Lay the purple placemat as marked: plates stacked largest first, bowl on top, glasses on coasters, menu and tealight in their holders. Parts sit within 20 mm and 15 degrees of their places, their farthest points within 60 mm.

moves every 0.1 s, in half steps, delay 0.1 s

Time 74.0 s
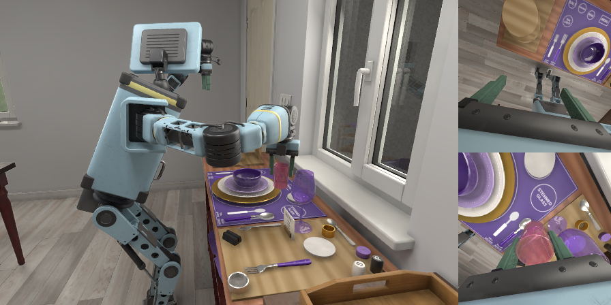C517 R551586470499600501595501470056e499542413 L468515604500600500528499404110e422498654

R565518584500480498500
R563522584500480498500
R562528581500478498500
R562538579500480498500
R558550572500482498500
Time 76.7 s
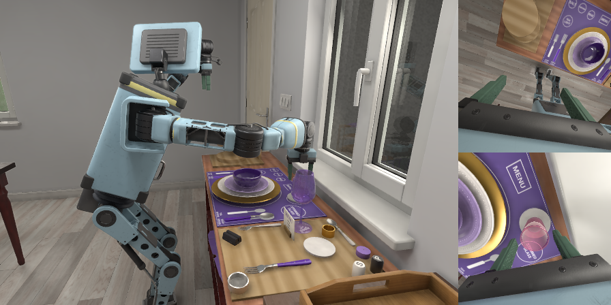C517 R575601502500600501600500498071e515548452 L468515604500600499528499404110e422498654

R511464486500494500503
R526474467500486498500
R541480446498478498506
R551482427498472498500
R555482418498468498504
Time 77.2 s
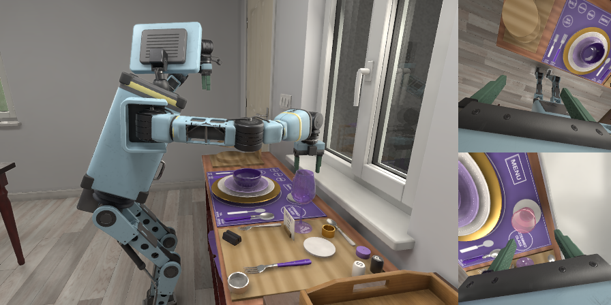C517 R583594491501600501599499513077e516544452 L468515604500600499528499404110e422498654

R553482411497466495500
R544484412497464495504
R534484411497464495500
R523486415497464495505
R513488413495464497500
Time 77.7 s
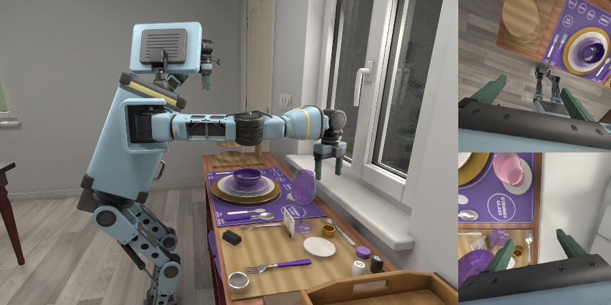C517 R594590467505600500589496545090e516539451 L468515604500600499528499404110e422498654

R505488413495464497504
R494488415497464497500
R482490416497464497504
R471492418495464497500
R461494418495464497504
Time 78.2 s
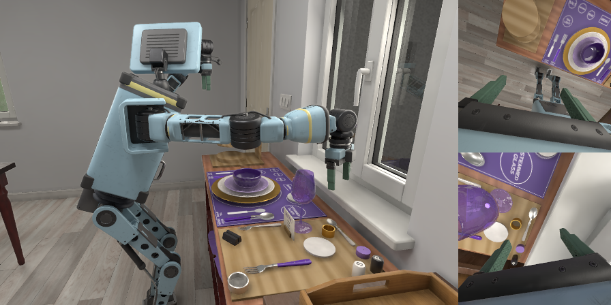C517 R591587444509600498569496572098e511539432 L468515604500600499528499404110e422498654

R450496419497464497500
R444498422496466499504
R438500427496468499500
R440514437496472499500
R448540447496476499500
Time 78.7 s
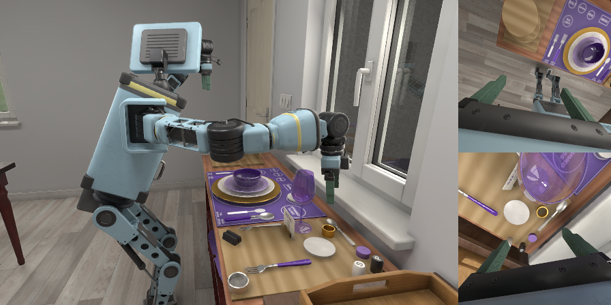C517 R576587423513599497543498590106e495540407 L468515604500600499528499404110e422498654

R461568463498482500503
R475588476498490500500
R485596484498494500500
R492594492500496500500
R497578495
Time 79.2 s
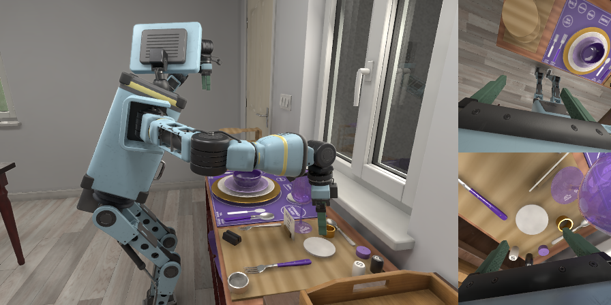C517 R570610417513599496533499594109e488547401 L468515604500600499528499404110e422498654

R498556498e505510505
R500530500
R500510500
hold
R500500500
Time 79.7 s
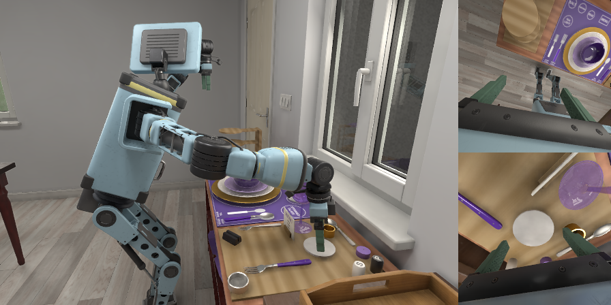C517 R570618416514599496533499594109e488548402 L468515604500600499528499404110e422498654

hold
R500510500
R498526500498500502500
R498536502
R500536502
R500528500498500500500
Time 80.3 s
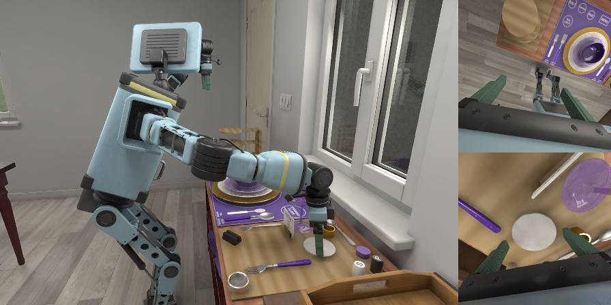C517 R570624417513599495533500594109e489551403 L468515604500600499528499404110e422498654

hold
hold
hold
R500500500500500500473
hold
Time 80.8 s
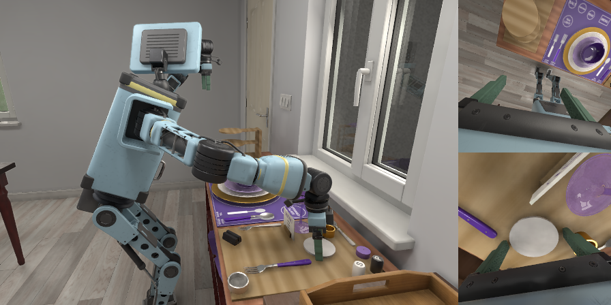C517 R570626417513599495533501594109e490551404 L468515604500600499528499404110e422498654

hold
hold
hold
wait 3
R500480500
R500458502
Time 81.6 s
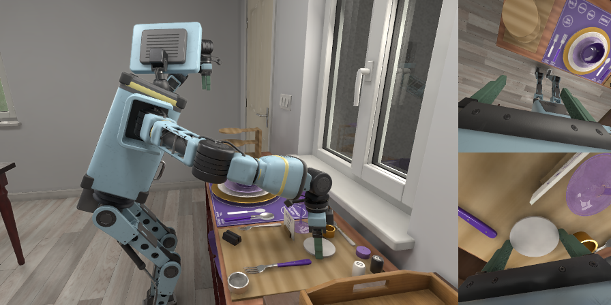C517 R570625417513599494533501594093e489551403 L468515604500600499528499404110e422498654

R502430500
R502410502
R507396506500502500500
R510394510500504500500
R518396518502508500500
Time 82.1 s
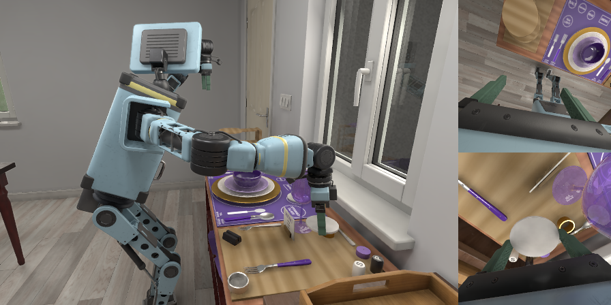C517 R571601418513599494535501594093e489544402 L468515604500600499528499404110e422498654

R527400526502510502500
R536404533500514502500e544466543
R542410540500516500500e550462552
R545414547500520500500
R544418553500522500500
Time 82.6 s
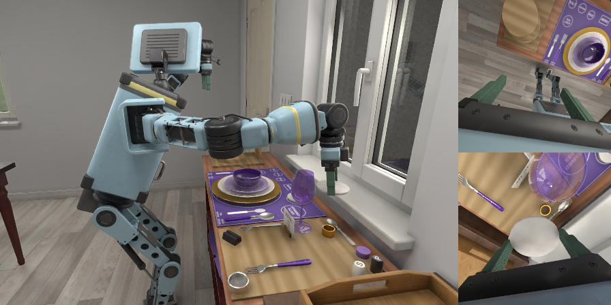C517 R580575427511599494547500588093e500535414 L468515604500600500528499404110e422498654

R544420559500524498500
R539426564500528500500
R529440574500532500500
R517458582500534500500
R498488582500536500500
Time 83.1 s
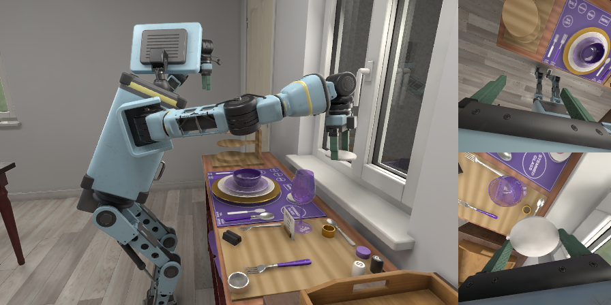C517 R589558446508599492570500572093e511525437 L468515604500600500528499404110e422498653

R483516578500536498500
R465544572500534498500
R453564565500532500500
R446574558502528500500
R444578549502524500500
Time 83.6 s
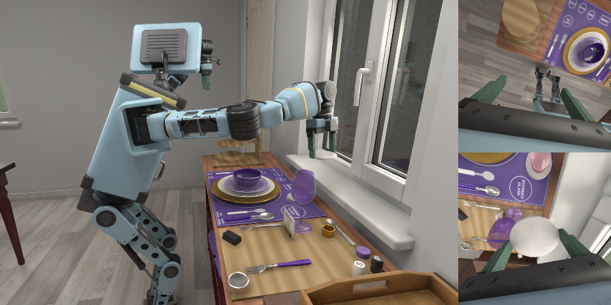C517 R579570466507599489588499547093e511533433 L468515604500600499528499404110e422498653

R446582541500522500500
R447588535500520500500
R454594531500516500500
R464598523502512500500
R476600517502508500500
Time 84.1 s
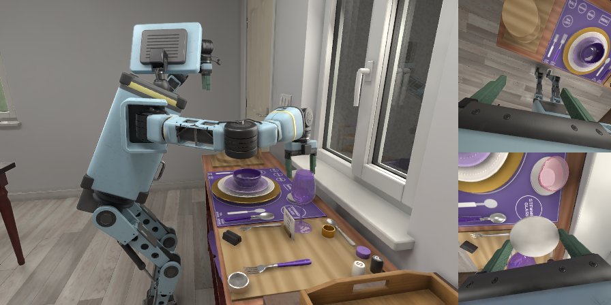C517 R566595475505599488595499531093e508545427 L468515604500600499528499404110e422498654

R483600511500506500500e498534502
R492586507
R498570502
R498552500
R498542502
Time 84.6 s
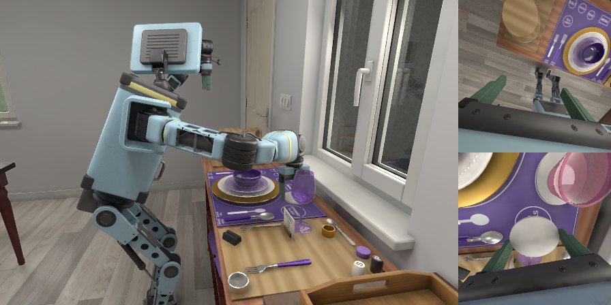C517 R564617476504599488596499529093e507554428 L468515604500600499528499404110e422498654

R500538500
R500540500
R500536500
R500530500
R500516500
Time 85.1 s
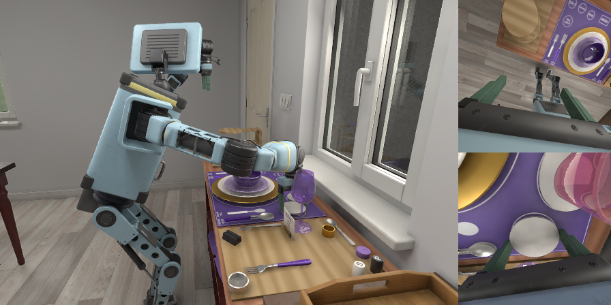C517 R564627476504599488596499529093e507558430 L468515604500600499528499404110e422498653

R500504500
hold
hold
R500504500
R500506500500500500515
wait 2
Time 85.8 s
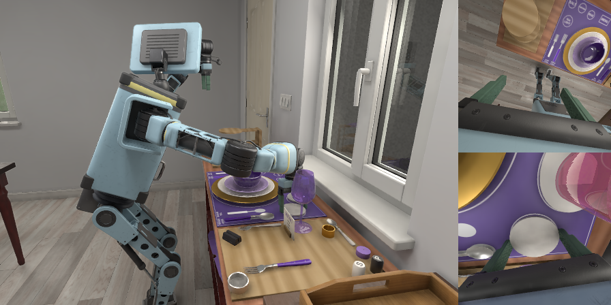C517 R564628476504599487596500529107e507558430 L468515604500600499528499404110e422498654

R502500500
R500496500
R500480500
R500458500
R500430500
R500410498502502500500
